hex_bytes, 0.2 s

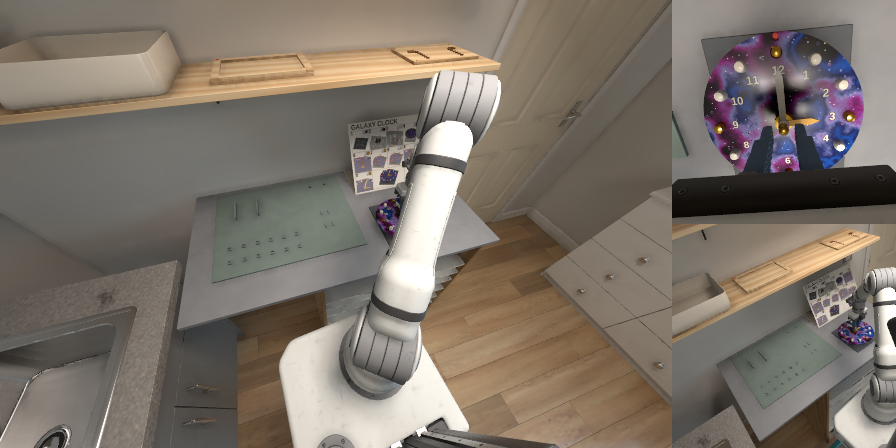R 271 623 606, 0 100 1, 96 0 28, 24. Base. Head -21 50. Camera 705, 0 76 65, 100 0 0

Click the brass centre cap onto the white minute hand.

7D080067E8008008006B4800800800800800
